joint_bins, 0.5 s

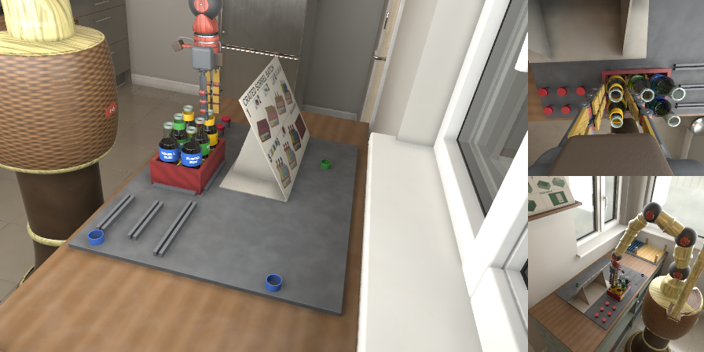R joints 0 9 47 102 -1 20 7, 490 2 188, 5 0 -100, -10 -100 0, 46. Torso joints 408. Base. Camera 747 -1034 649, -7 84 -53, 99 14 9

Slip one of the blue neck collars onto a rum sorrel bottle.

154 112 122 140 129 141 129 94 128 128 128 128
